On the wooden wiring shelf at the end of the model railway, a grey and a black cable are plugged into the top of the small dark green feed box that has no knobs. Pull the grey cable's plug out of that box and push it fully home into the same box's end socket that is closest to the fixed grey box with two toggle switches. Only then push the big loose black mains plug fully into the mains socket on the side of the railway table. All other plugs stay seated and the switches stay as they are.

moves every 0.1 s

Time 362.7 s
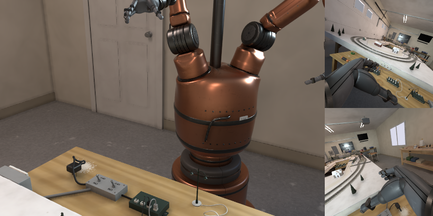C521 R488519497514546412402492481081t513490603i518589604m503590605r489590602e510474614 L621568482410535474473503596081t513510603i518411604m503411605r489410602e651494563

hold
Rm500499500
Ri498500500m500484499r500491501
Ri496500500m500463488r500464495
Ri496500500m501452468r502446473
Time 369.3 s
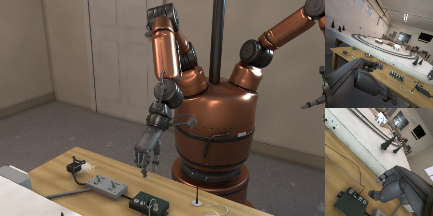C521 R493615433500600492442493419016t513520605i513559606m505537562r492534556e502523521 L621590481410534474473503596081t513510603i518411604m503411605r489410602e651515562

R500521500e500521500 L499521500e500521499
R500519501e500520500 L499519500e500520500
R500520501e500520500 L500520501e500520500
R500519500e500520501 L501519501e500520501
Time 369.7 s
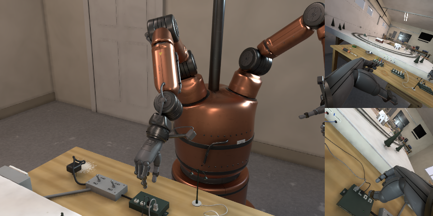C521 R493624434500600492442493419016t513520605i513559606m505537562r492534556e502532521 L621599482410534474473503596081t513510603i518411604m503411605r489410602e651524562

R500518500e499520501 L500518500e499519502
R500514500e499518503 L499514500e498517503
R500507500e499510502 L500507500e499510503
R500501500
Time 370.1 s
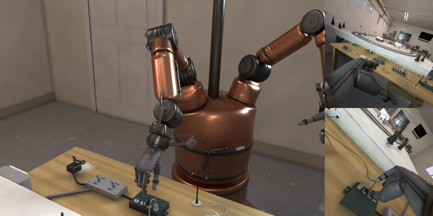C521 R493629433500600492442493419016t513520605i513559606m505537562r492534556e501539521 L620603481410535474473503596081t513510603i518411604m503411605r489410602e650530563

hold
hold
hold
hold
R502502500
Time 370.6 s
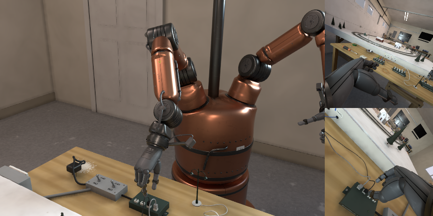C521 R493629433500600492442493419016t513520605i513559606m505537562r492534556e501539521 L621603481410534474473503596081t513510603i518411604m503411605r489410602e651530563

R504504498500499500500
R505508497
R505513497
R504517498
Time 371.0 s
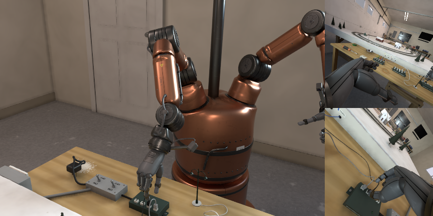C521 R495632432500600492443494418016t513520605i513559606m505537562r492534556e503541519 L621603481410534474473503596081t513510603i518411604m503411605r489410602e651530563

R503517499
R503514499
R504510498
R503506497
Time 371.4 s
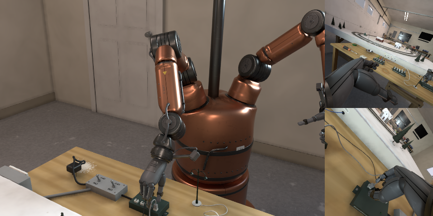C521 R497638432500600492443494418016t513520605i513559606m505537563r492534556e504545517 L621604481410534474473503596081t513510603i518411604m503411605r489410602e651530563

R502504498
hold
R501501500
hold
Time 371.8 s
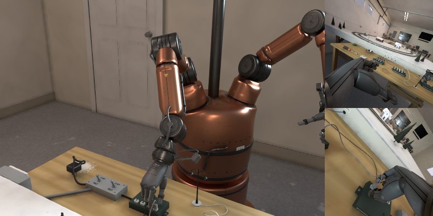C521 R497639431500600492443493418016t513520605i513559606m505537563r492534556e505546516 L621604481410534474473503596081t513510603i518411604m503411605r489410602e651530563

hold
Rt500506500i500493500
R500499501
Rt500506500i500493500
Rt500505500i501493500
